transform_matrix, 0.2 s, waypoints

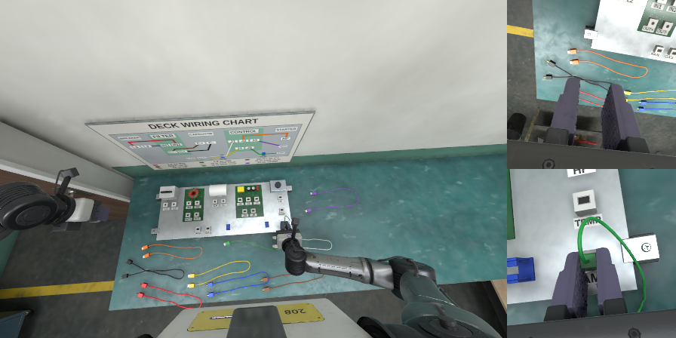R 241 -144 54, 67 0 -74, 1 -100 0, 13. L 300 450 337, 0 0 -100, 0 -100 0, 24. Base. Head -4 69. Camera 216 -4 851, 36 -2 -93, -6 -100 0
right matrix: 0.739 0.006 0.674 0.241 0.005 -1.000 0.004 -0.144 0.674 0.000 -0.739 0.054; gripper: 0.013
left matrix: 1.000 0.002 0.003 0.300 0.002 -1.000 -0.001 0.450 0.003 0.001 -1.000 0.337; gripper: 0.024
base: 0.000 0.000 0.000
head: -0.063 1.201

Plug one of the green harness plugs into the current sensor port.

right matrix: 0.741 0.007 0.671 0.242 0.006 -1.000 0.003 -0.144 0.671 0.002 -0.741 0.053; gripper: 0.028
